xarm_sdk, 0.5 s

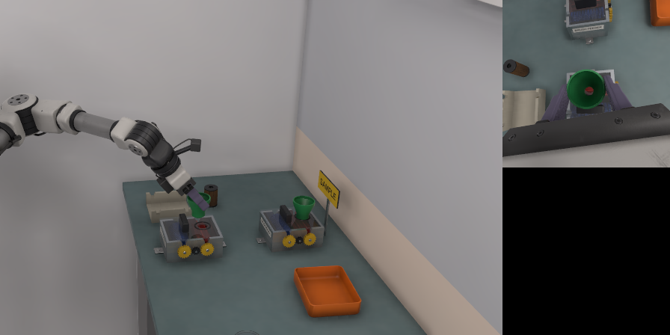R 799 162 140, 59 17 -79, 28 -96 1, 56. Base. Camera 690 -1230 856, 15 90 -41, 99 -14 6
arm.set_servo_cartesian([798.8, 161.7, 139.8, 179.4, -38.0, 16.7])
arm.set_gripper_position(433)
base.move(0.0, 0.0, 0.0)

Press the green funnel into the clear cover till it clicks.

arm.set_servo_cartesian([810.0, 164.1, 104.5, 178.8, -37.9, 16.6])
arm.set_gripper_position(325)
base.move(0.1, 0.1, 0.0)
